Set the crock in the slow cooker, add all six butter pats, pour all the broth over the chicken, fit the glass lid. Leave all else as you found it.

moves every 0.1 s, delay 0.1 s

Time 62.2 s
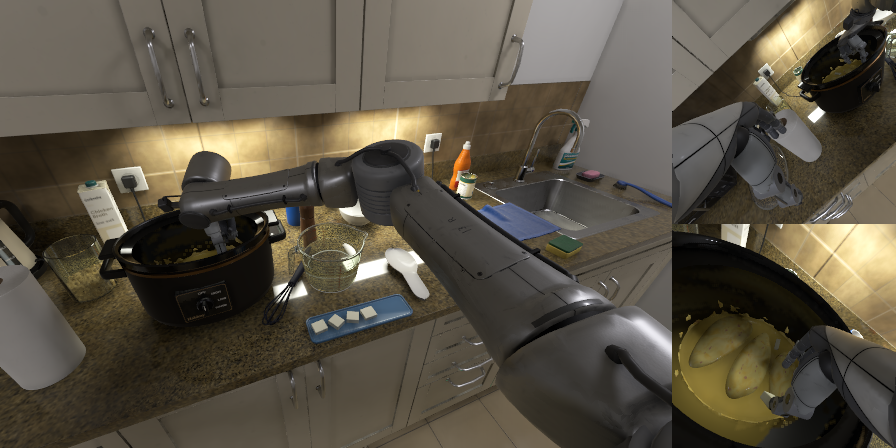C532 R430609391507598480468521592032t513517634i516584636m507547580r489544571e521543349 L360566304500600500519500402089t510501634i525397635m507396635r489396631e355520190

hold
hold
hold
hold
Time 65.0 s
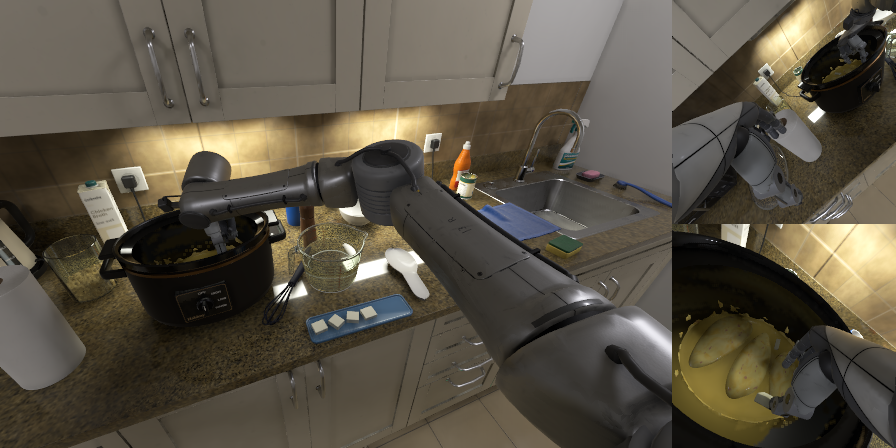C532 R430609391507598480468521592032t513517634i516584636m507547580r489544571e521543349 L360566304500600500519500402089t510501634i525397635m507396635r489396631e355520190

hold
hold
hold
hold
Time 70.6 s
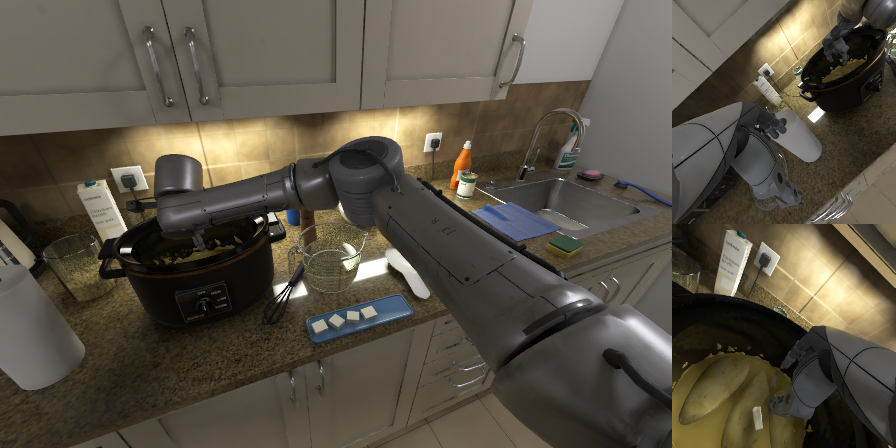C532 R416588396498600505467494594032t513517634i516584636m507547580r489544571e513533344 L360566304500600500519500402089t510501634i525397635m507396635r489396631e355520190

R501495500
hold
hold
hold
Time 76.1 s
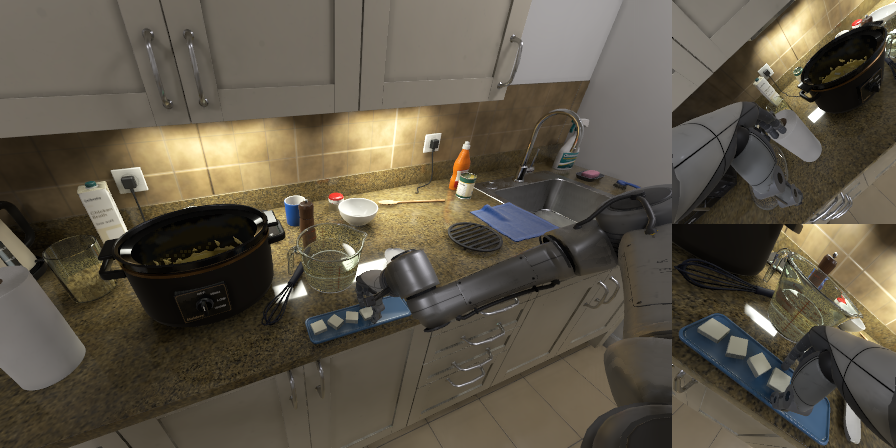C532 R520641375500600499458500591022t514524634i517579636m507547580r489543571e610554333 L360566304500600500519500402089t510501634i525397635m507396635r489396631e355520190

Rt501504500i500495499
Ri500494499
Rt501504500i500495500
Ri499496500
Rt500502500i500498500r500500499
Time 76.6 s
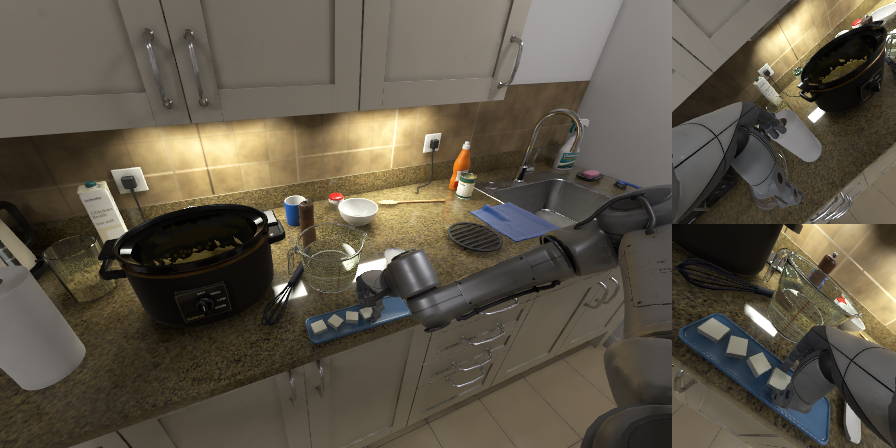C532 R520641375500600499458500591016t515528634i517574635m507547580r489543571e610554333 L360566304500600500519500402089t510501634i525397635m507396635r489396631e355520190

Rt500503499i500497499m500500498r500500498
Rm500500497r500501497
hold
Rt500502500m500500498
Rr500500499
hold
R501499499
R501495499
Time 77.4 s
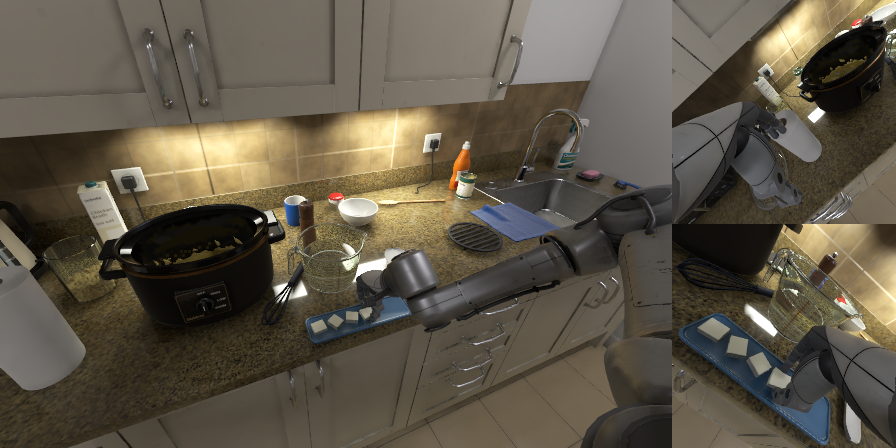C532 R520641375500600499458500591013t515530634i516573635m507547576r489544568e610554333 L360566304500600500519500402089t510501634i525397635m507396635r489396631e355520190

R500491499
R500486499
R500482499
R501483499
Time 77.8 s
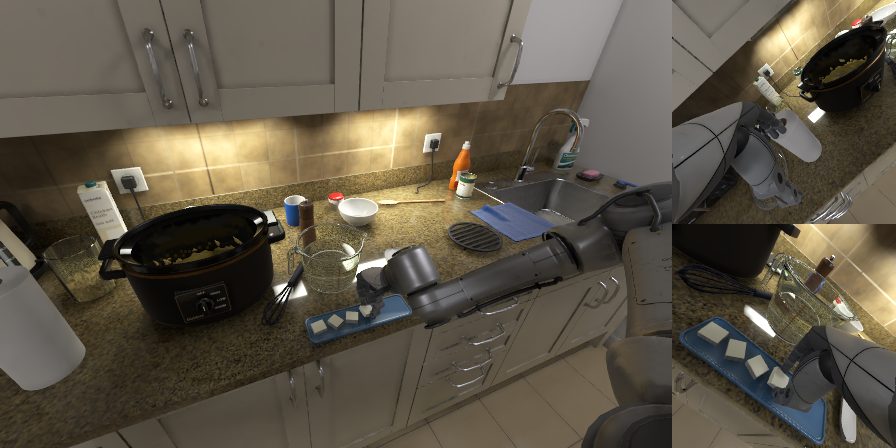C532 R520637374500600499458500591013t515530634i516572635m507547576r489544568e611551332 L360566304500600500519500402089t510501634i525397635m507396635r489396631e355520190

R501487499e498491500
R500493499500500499500e498493502
R500497500
Ri500499500
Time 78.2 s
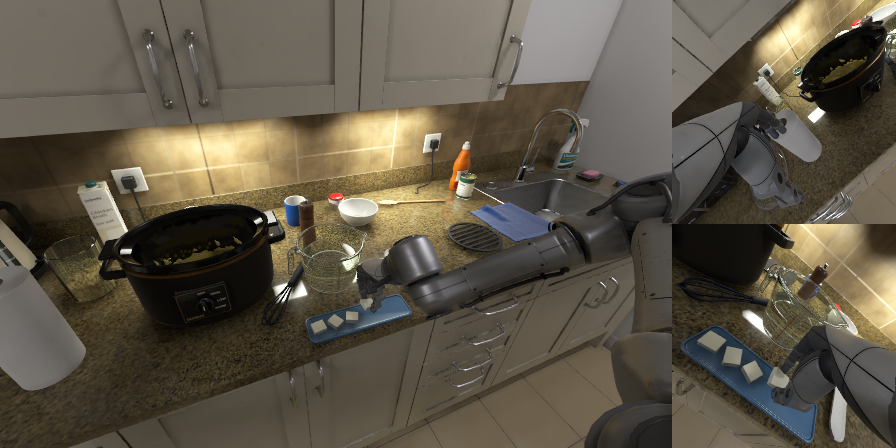C532 R520632375500600500458501591013t515530634i516572635m507547576r489544568e611548332 L360566304500600500520500402089t510501634i525397635m507396635r489396631e355520191

R501500499
hold
hold
R494489500
R487478501
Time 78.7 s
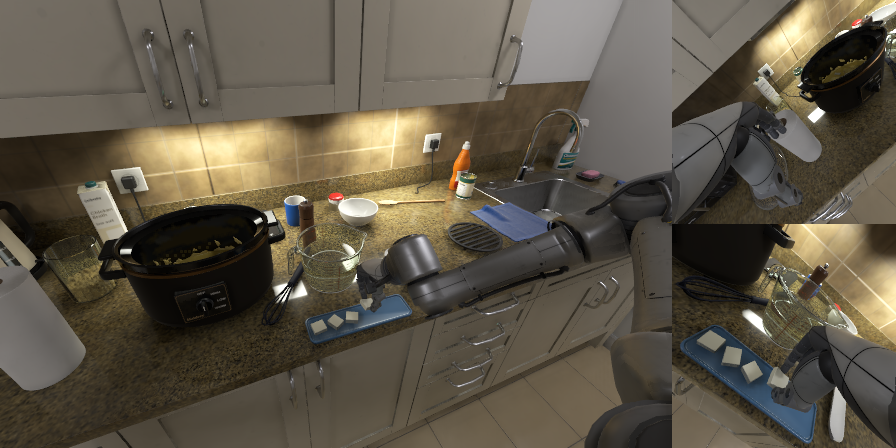C532 R520632375501600499458501591013t515530634i516572635m507547576r489544568e611547332 L360566304500600500519500402089t510501634i525397635m507396635r489396631e355520190

R484474501
R482473502500501500500
R472467503
R460461505500501500500e465483520
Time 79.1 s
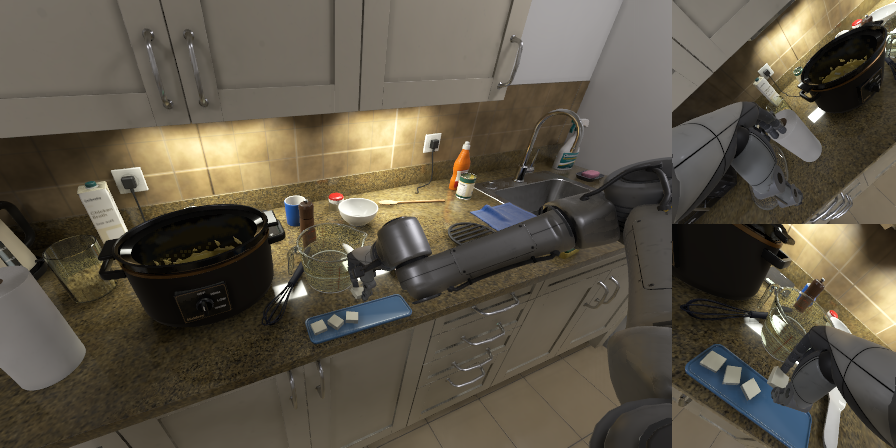C532 R512621376500600499459501591013t515530634i516572635m507547576r489544568e605542336 L360566304500600500520500402089t510501634i525397635m507396635r489396631e355520190

R453458506500501500500e460478521
R451458506500501500500
R452458505500502500500
R453457505
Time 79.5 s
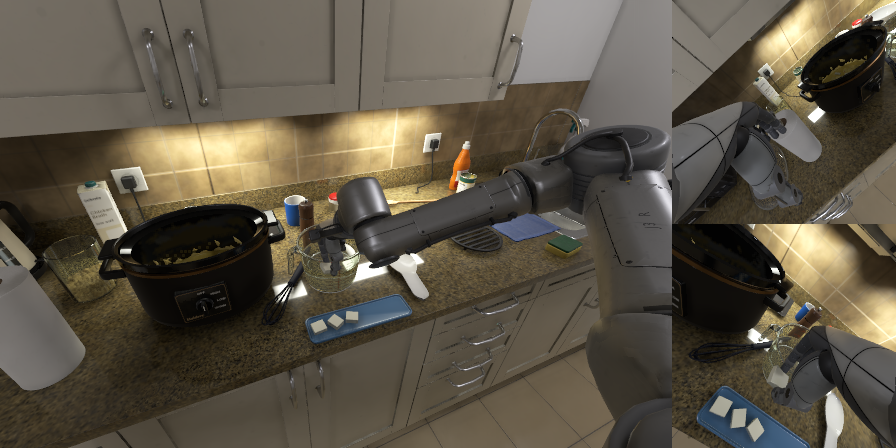C532 R491603379500600499460501592013t515530634i516572635m507547576r489544568e587533344 L360566304500600500520500402089t510501634i525397635m507396635r489396631e355520190

R454459505500501500500
R452463506500501500500e451480509
R448471507500501500500
R445481507500502500500
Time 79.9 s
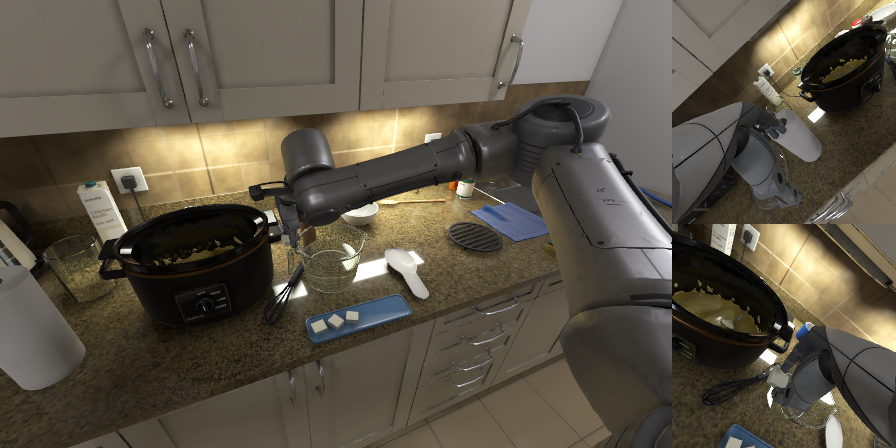C532 R469586382501600498462502593013t515530634i516572635m507547576r489544568e565525349 L360566304500600500520500402089t510501634i525397635m507396635r489396631e355520190

R442491508
R440497508501501501500
R440502508501501501500e435508498
R440505508501502501500e434510493
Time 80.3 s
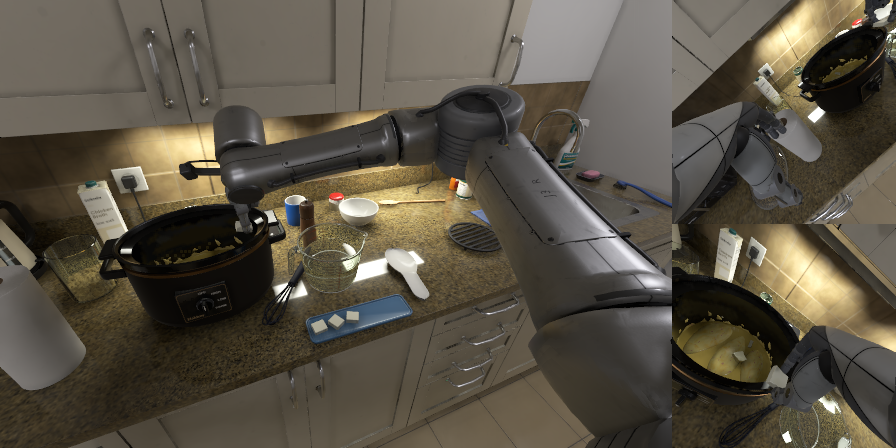C532 R443583385501600497464504593013t515531634i516572635m507547576r489544568e538526349 L360566304500600500520500402089t510501634i525397635m507396635r489396631e355520190

R441510508e433515489
R442515508501501501500e433521484
R446518508e435526480
R452523507501501501500e439528475
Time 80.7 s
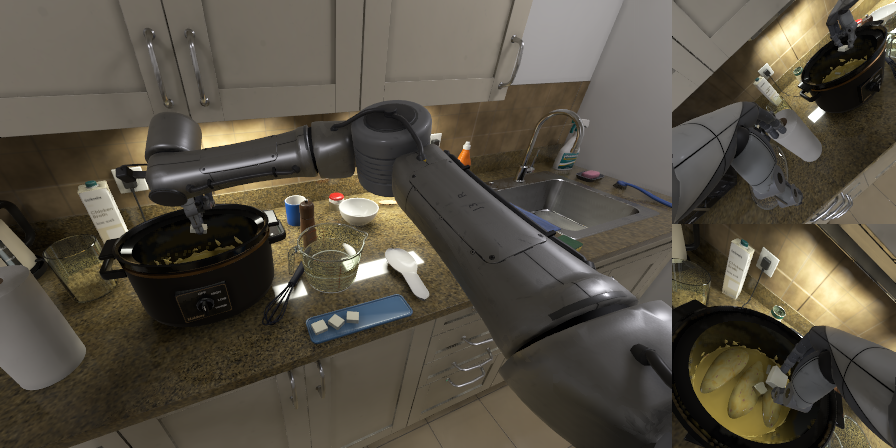C532 R416587389502600496466504594013t515531634i516572635m507547576r489544568e509533343 L360566304500600500520500402089t510501634i525397635m507396635r489396631e355520190

R464532504
R477540501501501501500
R488546500
R495548500501500500500
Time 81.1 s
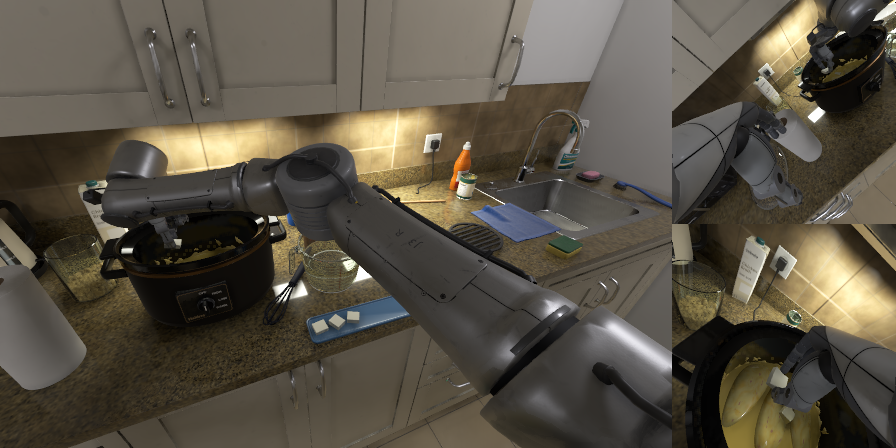C532 R401602390502600495467505594013t515531634i516572635m507547576r489544568e493547335 L360566304500600500520500402089t510501634i525397635m507396635r489396631e356520190

R498543499500500500500
R500533499
R501521499
R502511498
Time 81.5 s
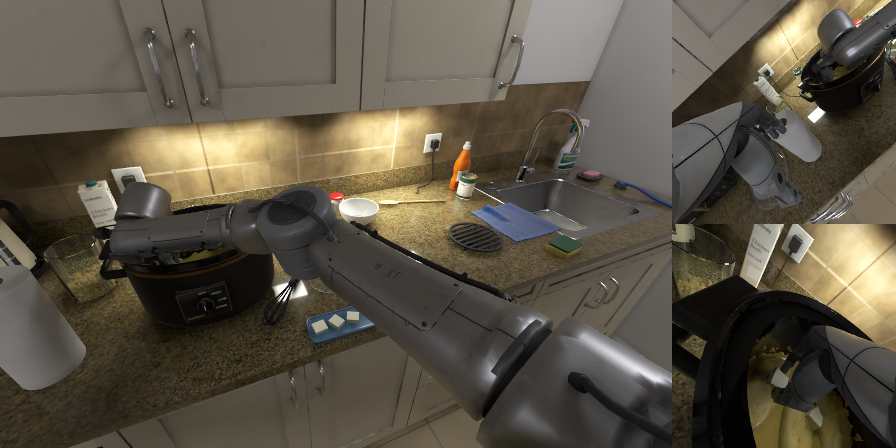C532 R399620390502600494467506594013t515531634i516572635m507547576r489544568e489557332 L360566304500600500519500402089t510501634i525397635m507396635r489396631e356520190

R503503499t499497500i500502500m500500501r500500501
Rt498491500i500508500m500500502r500499502
Rt498487500i500512500m500500502r500499504
Rt498489500i500510500m500500502
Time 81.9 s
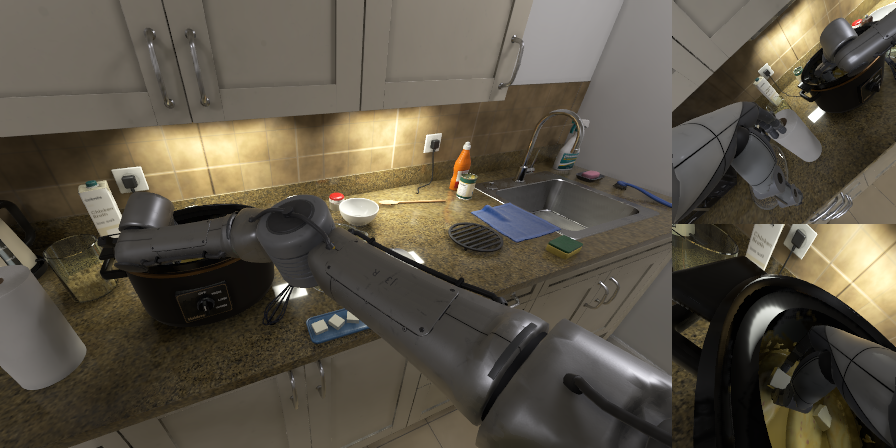C532 R399621390502600495467505594021t514525634i516578635m507547578r489543569e489558332 L360566304500600500519500402089t510501634i525397635m507396635r489396631e356520190

Rm500500502
hold
hold
hold
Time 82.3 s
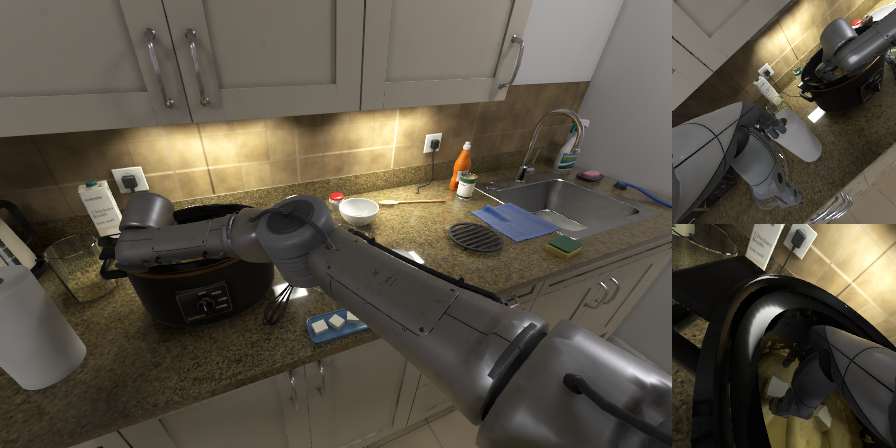C532 R399621390502600495467505594033t513516634i516585635m507547580r489543572e489558332 L360566304500600500519500402089t510501634i525397635m507396635r489396631e356520190

R503500498
hold
R502500499
hold
hold
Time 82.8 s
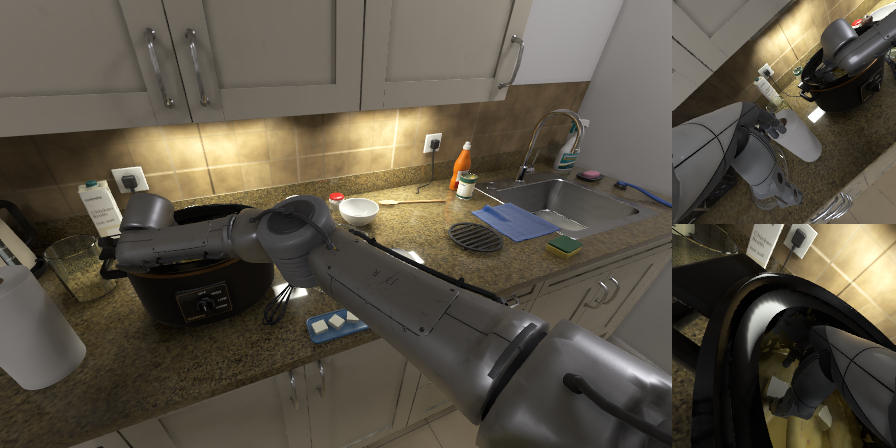C532 R399622390502600495467505594034t513516634i516585635m507547580r489543572e489558332 L360566304500600500519500402089t510501634i525397635m507396635r489396631e356520190

R505490499e501493500
R517443502e519460515
R530391505e533432521
R529401503e525443511
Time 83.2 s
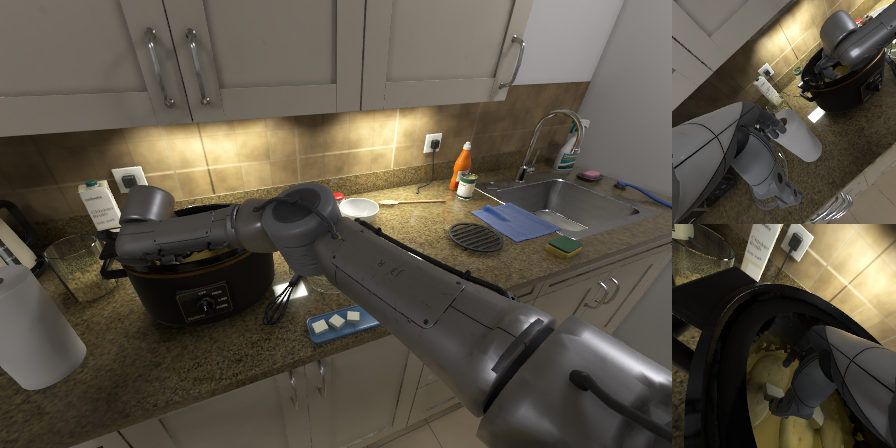C532 R404606391502600496468505594034t513516634i516585635m507547580r489543572e499542338 L360567304500600500519500402089t510501634i525397635m507396635r489396631e356520190

R515453499
R503490499
hold
R500500500
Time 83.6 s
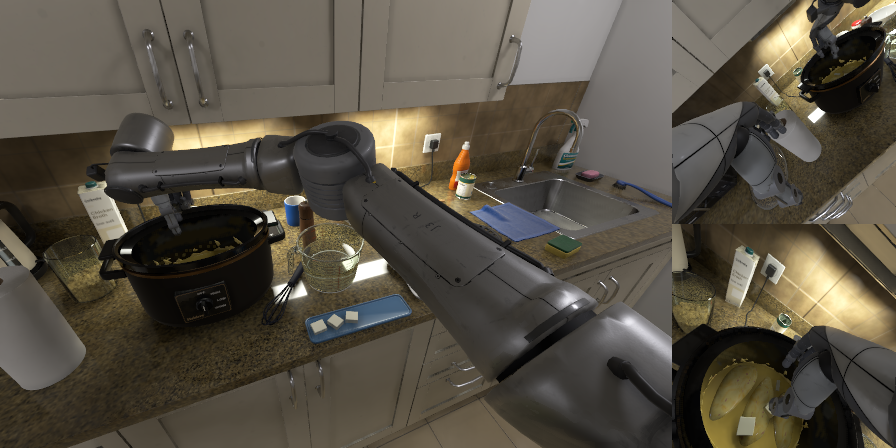C532 R408587392501600495467505594034t513516634i516585635m507547580r489543572e501535339 L360566304500600500520500402089t510501634i525397635m507396635r489396631e355520191

hold
hold
hold
hold
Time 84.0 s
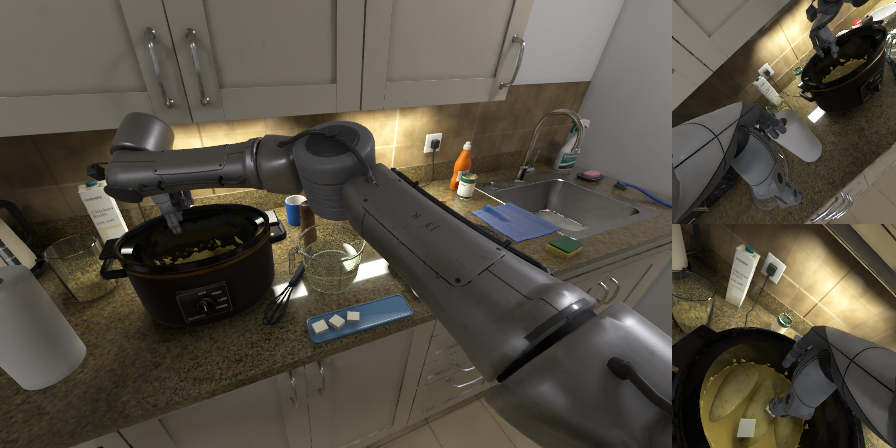C532 R408587392502600495467505594034t513516634i516585635m507547580r489543572e501535339 L360566304500600500519500402089t510501634i525397635m507396635r489396631e355520190

R503499498
hold
R503498499
hold
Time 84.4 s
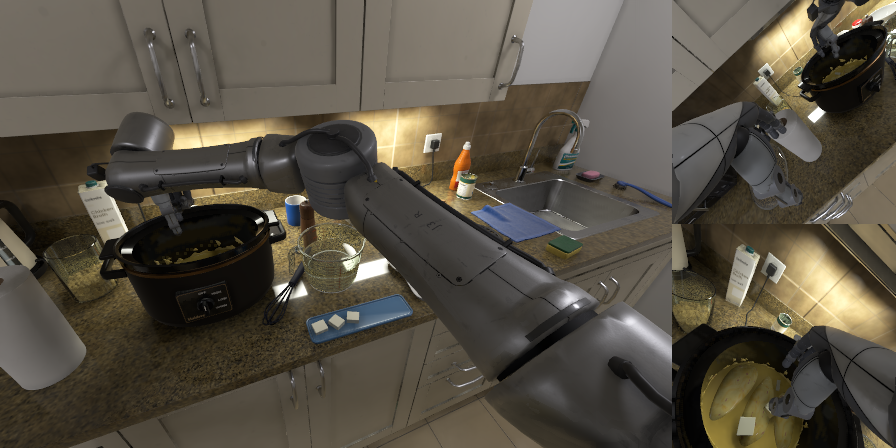C532 R409587392502600495467505594034t513516634i516585635m507547580r489543572e502534339 L360566304500600500520500402089t510501634i525397635m507396635r489396631e356520190

hold
R524496495500501500500t500501500
R545493491500503500500t501505500i500496500
R555492490500504501500e555484519
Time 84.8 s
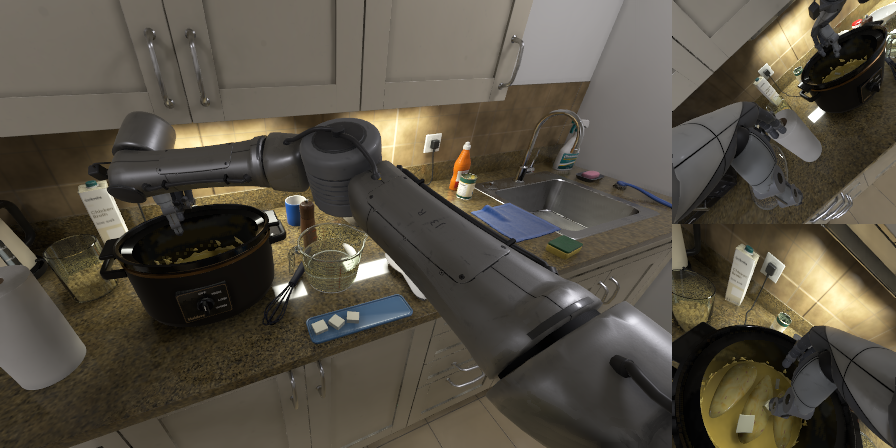C532 R415586390502600496469505595033t513517634i516585635m507547580r489543572e514531344 L360567304500600500520500402089t510501634i525397635m507396635r489396631e356520190

R556493489500504500500i500496500
R554495488500504499500t501503500i500496500
R552497488499505499500
R552498489499506499500t499500500i500500501
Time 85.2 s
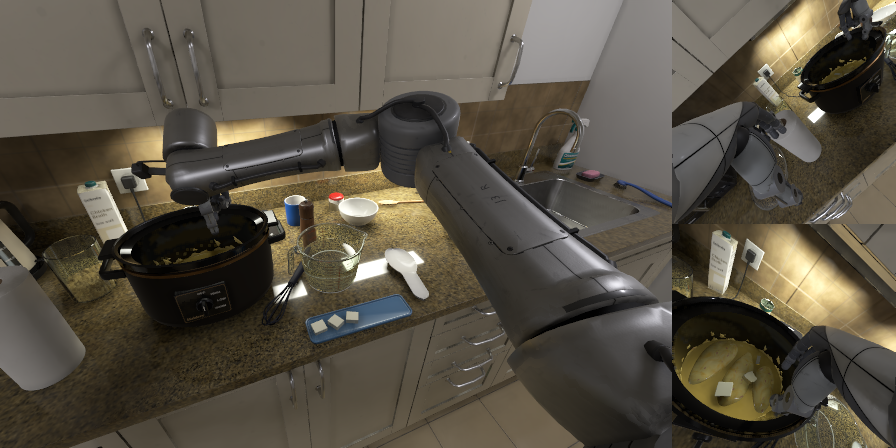C532 R437583386501600497475503597025t514522634i517579635m507547580r489543572e536526349 L360566304500600500519500402089t510501634i525397635m507396635r489396631e355520190

R553500489500506500500t500502500i500498500m500500499r500501498e544493502
R554502489500507500500i499499500m500500501r500501500e543494500
R553504489500507499500t500503500i500497500m500500499r500500499e541497498
R549511490500506499500t500501500i500499500m500500501r500500501e537502498
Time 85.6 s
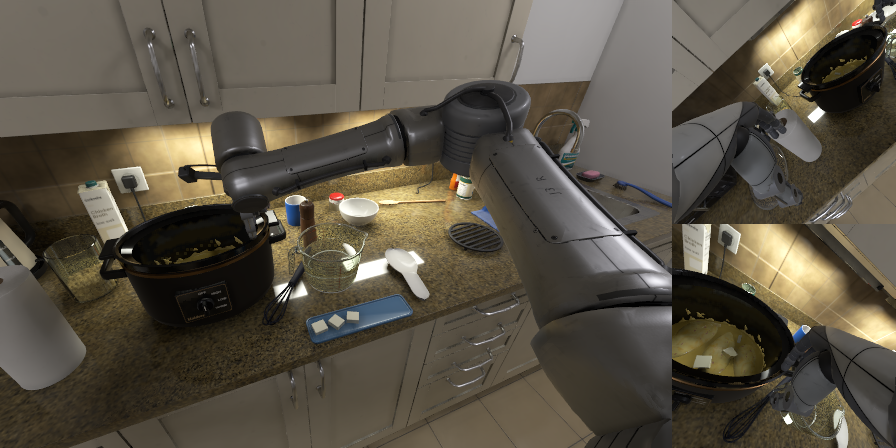C532 R460584381500600498484502599023t514523634i516578635m507547580r489544571e557524349 L360566304500600500519500402089t510501634i525397635m507396635r489396631e355520190

R545518490499506499500
R542526491499506499500
R540534492500505499500
R539537492500505500500
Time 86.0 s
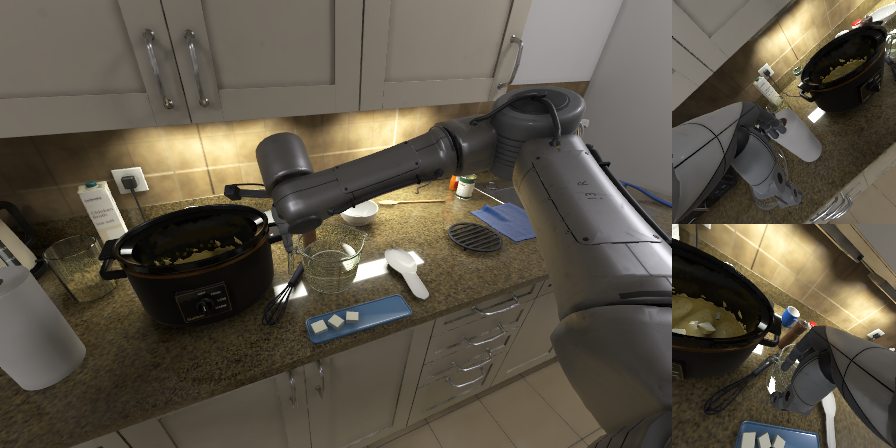C532 R478593377500600498493502600021t514524634i516577635m507547580r489544571e572529348 L360567304500600500519500402089t510501634i525397635m507396635r489396631e355520190

R538536492500505500500e525518497
R538537492500505500500e524517496
R537536491500505500500
R536536492500505500500
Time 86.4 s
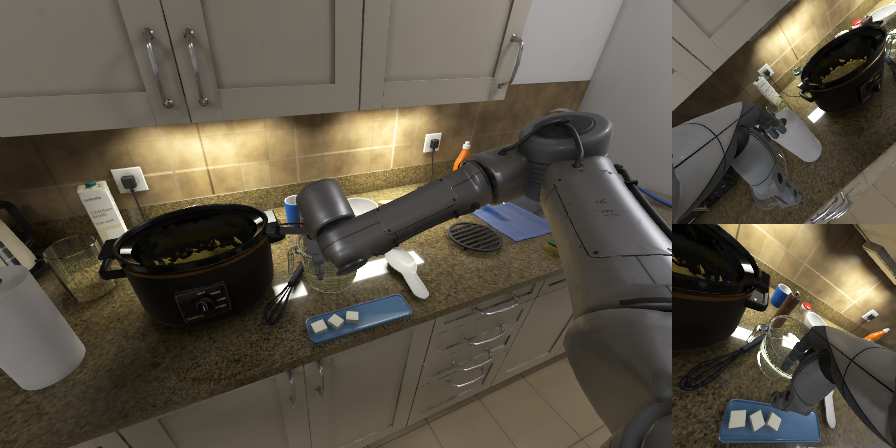C532 R495610374499600499501501600021t514524634i516577635m507547580r489544571e583537346 L360566304500600500519500402089t510501634i525397635m507396635r489396631e355520190

R535537493501505499500
R529536494501504499500
R521532495500503500500
R513525496e504512499
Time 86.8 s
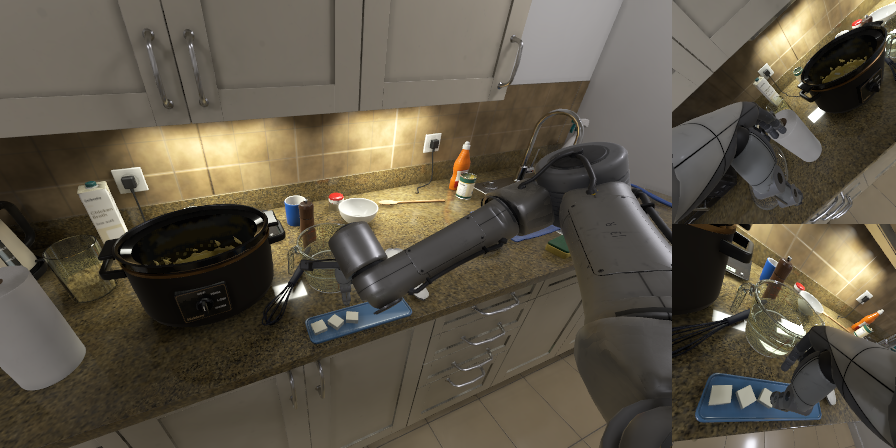C532 R508626372500600500507500600021t514524634i516577635m507547580r489544571e591546344 L360566304500600500519500402089t510501634i525397635m507396635r489396631e355520190

R506516498500501500500
R502507499
R501502499
hold
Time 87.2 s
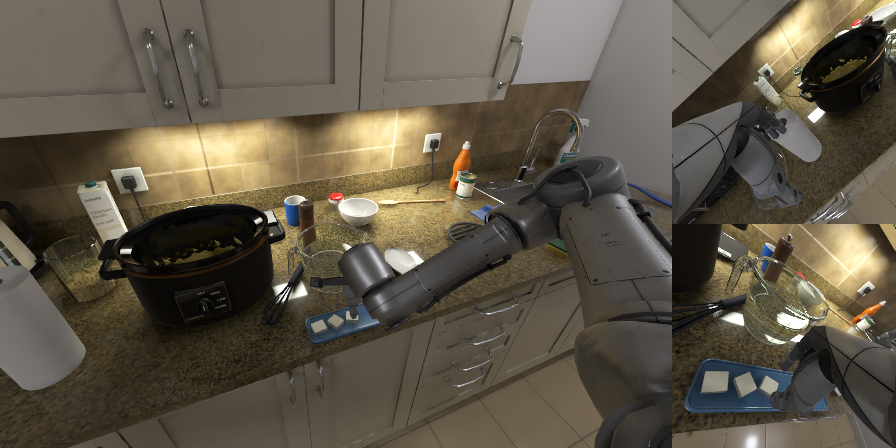C532 R510632371500600500509500600021t514524634i516577635m507547580r489544571e592548344 L360566304500600500520500402089t510501634i525397635m507396635r489396631e355520190

hold
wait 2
R500499500
R499500500
R499500500
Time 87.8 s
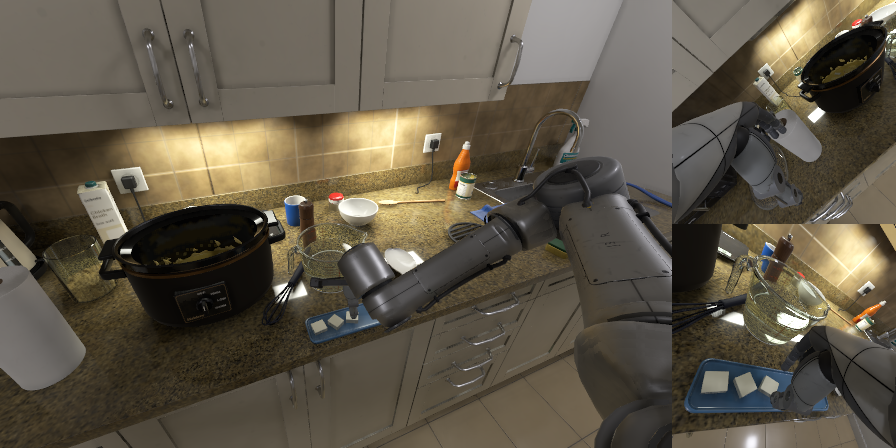C532 R510632371500600500509500600021t514524634i516577635m507547580r489544571e591548345 L360566304500600500519500402089t510501634i525397635m507396635r489396631e355520190

hold
hold
R501508498
R502516498500499500500t500502500i500498500
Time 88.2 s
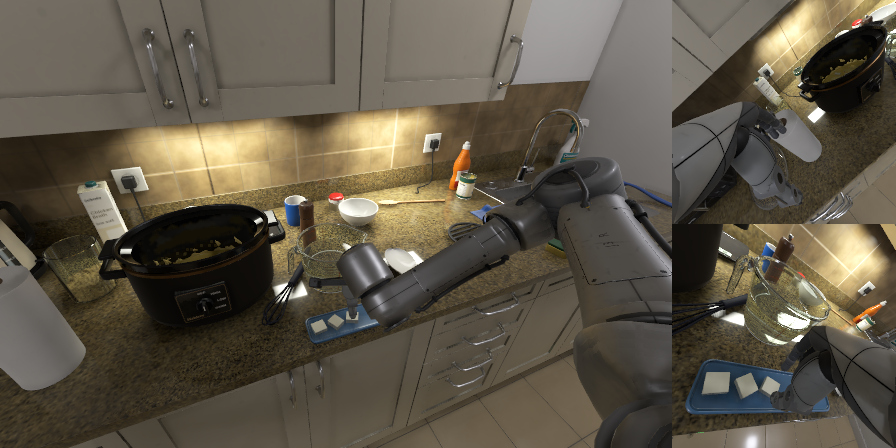C532 R510634371500600500509500600021t514524634i516577635m507547580r489544571e591550345 L360566304500600500519500402089t510501634i525397635m507396635r489396631e355520190

R502517499m500500498r500500498
R501515499t500501500i500499500m499500500r500499500
R501511499
R501507499m500500501r500500501
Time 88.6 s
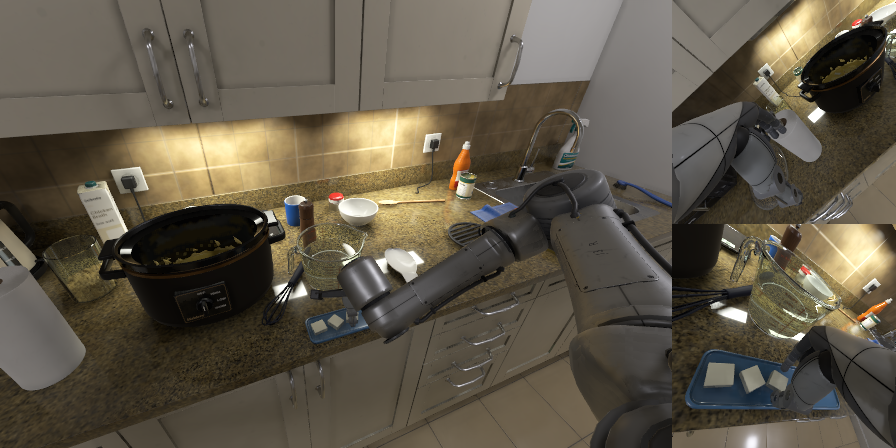C532 R510640371500600500508500600019t514526634i517576635m506547580r489543571e590554345 L360566304500600500519500402089t510501634i525397635m507396635r489396631e355520190

hold
R501500499
Rt500501500i499499500
Rt501504500i500496500
Ri500495500
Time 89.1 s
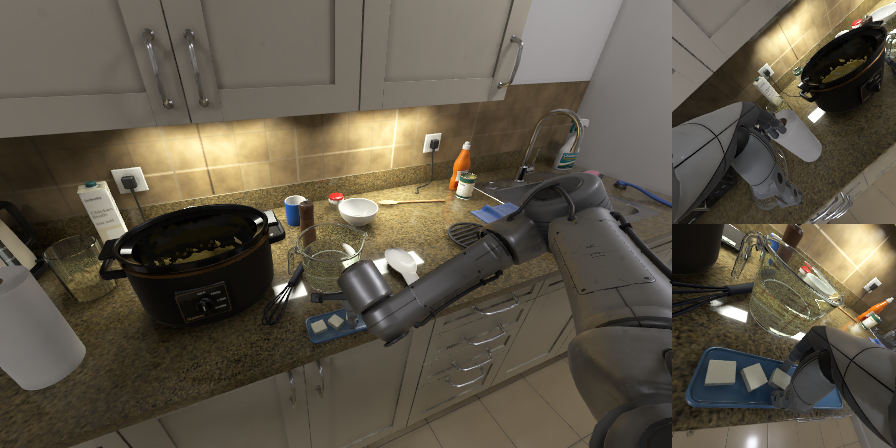C532 R510641371500600500508500600018t515527634i516576635m507547580r489544571e590555345 L360566304500600500519500402089t510501634i525397635m507396635r489396631e355520190

Rt501504500i500495500
Rt500499500i500499500
Rt500502499i500497499m500500499r500500498
Ri500497499m500500497r500500497
hold
Rt500502500m500500498r500500498
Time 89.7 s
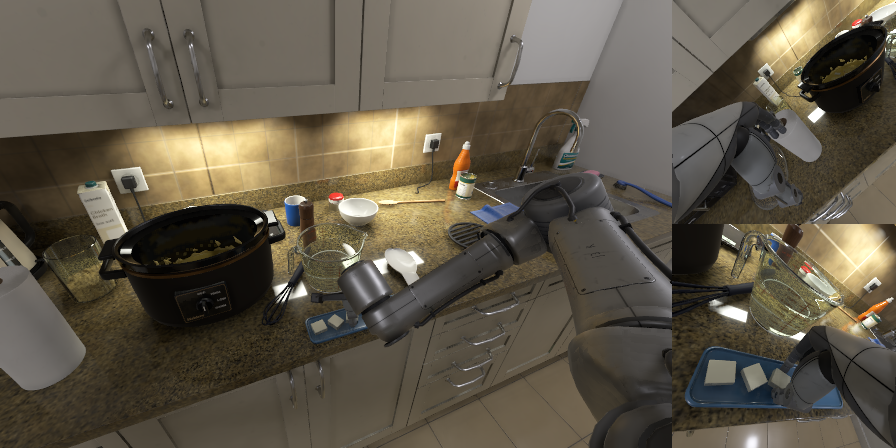C532 R510641371500600500508500600012t515530633i516571635m507547577r489544568e590555345 L360566304500600500519500402089t510501634i525397635m507396635r489396631e355520190

hold
R501499499m500500499
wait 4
R501495499
R501491499
R501486499
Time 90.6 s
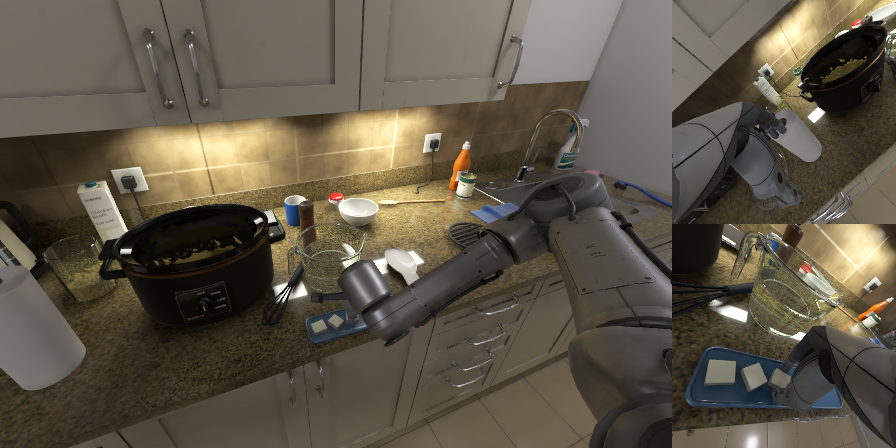C532 R510640371500600500508500600012t515531634i516571635m507547576r489544568e591554345 L360566304500600500519500402089t510501634i525397635m507396635r489396631e355520190

R501483499e501486500
R500484499
R500487499
R501493500
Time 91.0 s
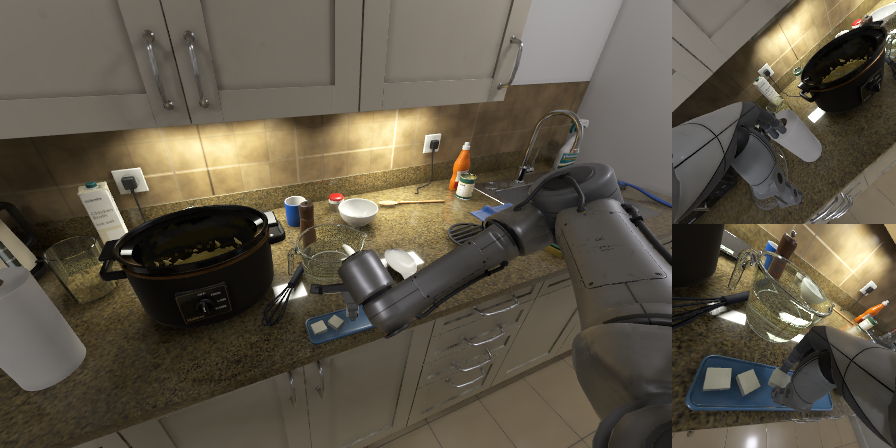C532 R510634371500600500508500600012t515531634i516571635m507547576r489544568e591550345 L360567304500600500520500402089t510501634i525397635m507396635r489396631e355520190

R501497500
hold
hold
R492481502500498500500
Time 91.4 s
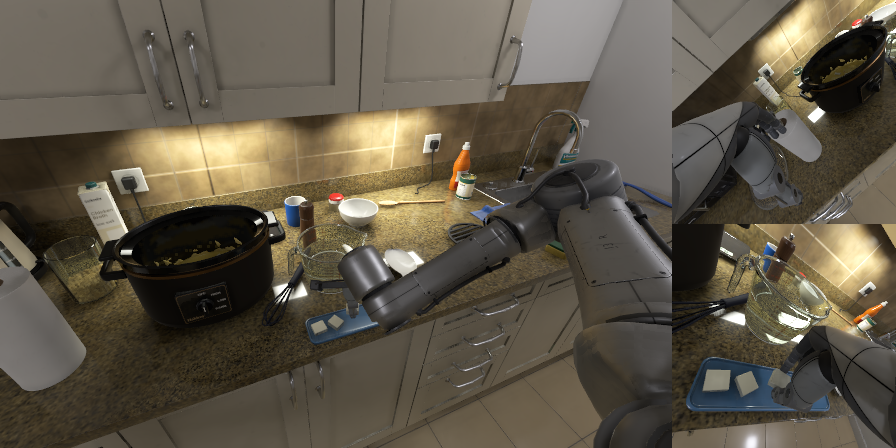C532 R510633371500600500508500600012t515531634i516571635m507547576r489544568e591549344 L360567304500600500520500402089t510501634i525397635m507396635r489396631e355520190

R482462505500497500500
R475457506500496500500e484475504
R471460507500495500500e480476505
R469461509500495500500e478477505
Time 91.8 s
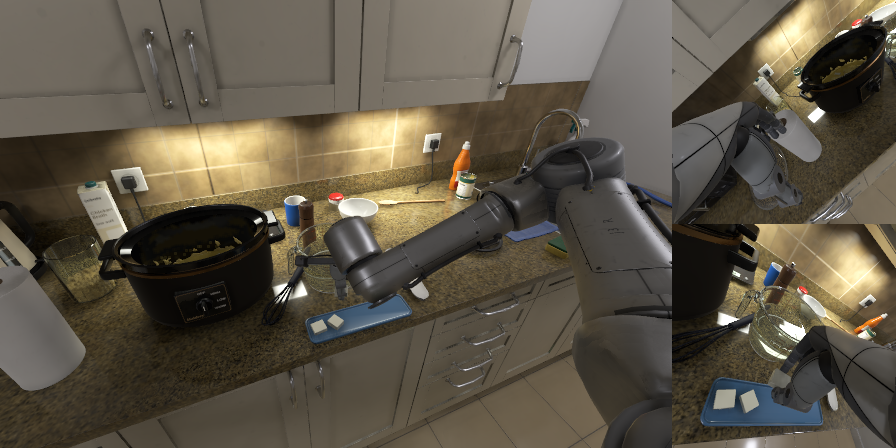C532 R500616374500600500502500600012t515531634i516571635m507547576r489544568e586539346 L360566304500600500519500402089t510501634i525397635m507396635r489396631e355520190

R467461509500494500500
R468461509500494500500
R468461509500494500500
R468462509500494501500
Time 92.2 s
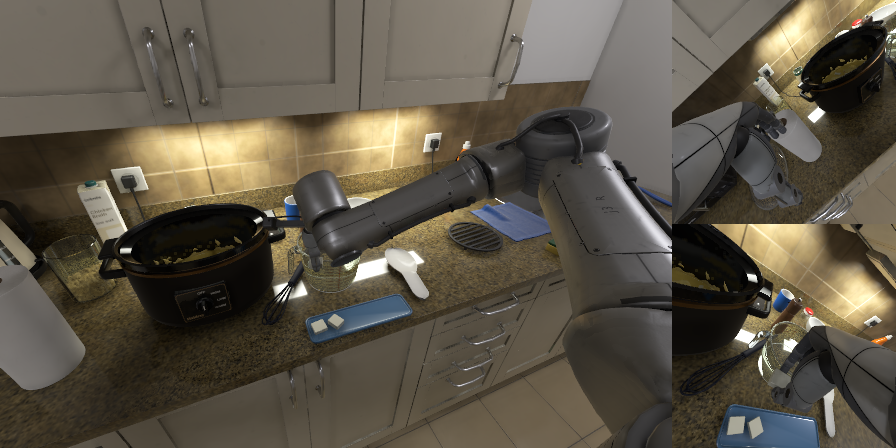C532 R485599378501600499493501600012t515531634i516571635m507547576r489544568e575530348 L360566304500600500519500402089t510501634i525397635m507396635r489396631e355520190

R467463509500495501500
R465467509500495500500e469483502
R463473510500494500500
R459482512500494500500
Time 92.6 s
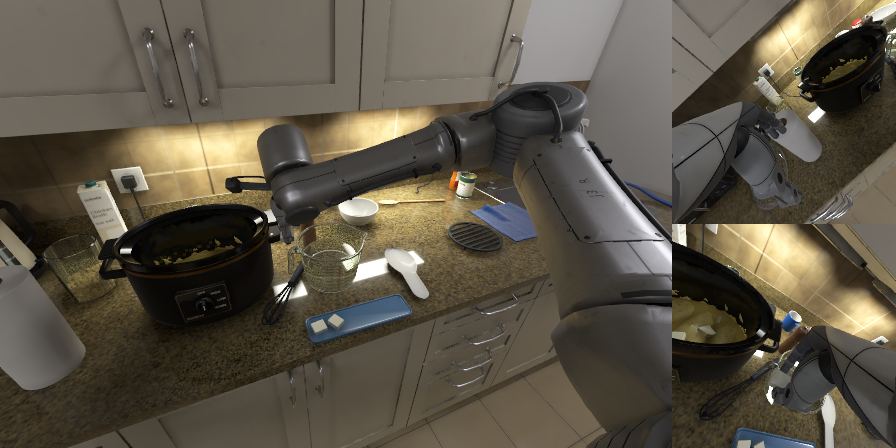C532 R469585383501600498484502599012t515531634i516571635m507547576r489544568e562523349 L360566304500600500520500402089t510501634i525397635m507396635r489396631e355520190

R457491513500494501500
R454496514501493501500
R454500514501493501500
R455505513500494501500e456509499
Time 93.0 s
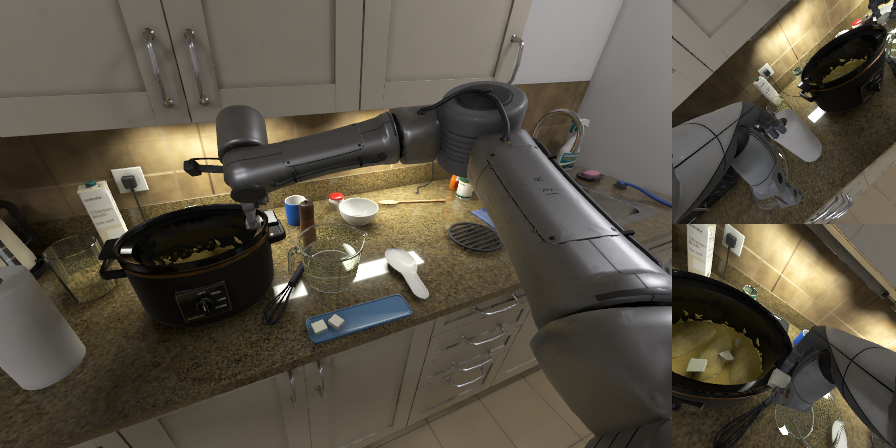C532 R448582389501600498474503597012t515531634i516571635m507547576r489544568e544525350 L360566304500600500520500402089t510501634i525397635m507396635r489396631e355520190

R458511512500495501500
R466520510500496500500
R474528508498497500500
R484533506496498499500
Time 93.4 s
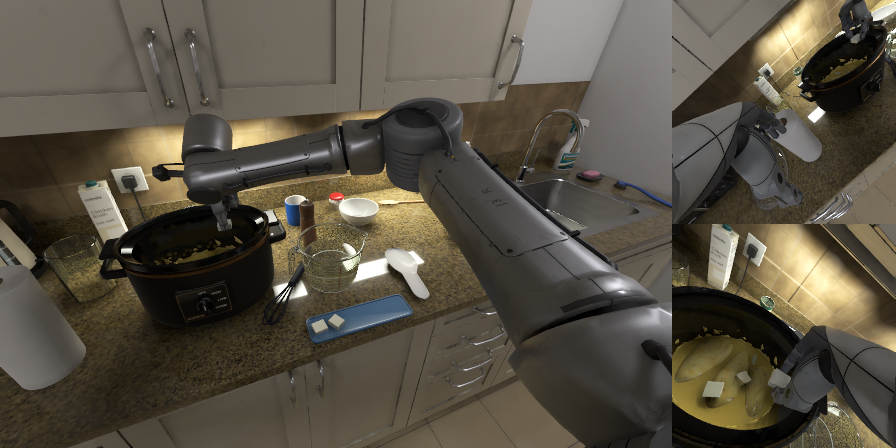C532 R432591394502600495468506594012t515531634i516571635m507547576r489544568e527532349 L360566304500600500520500402089t510501634i525397635m507396635r489396631e356520190

R492536504494499498500
R498534503492500498500
R501529501492500498500
R501520500495500499500e487513498
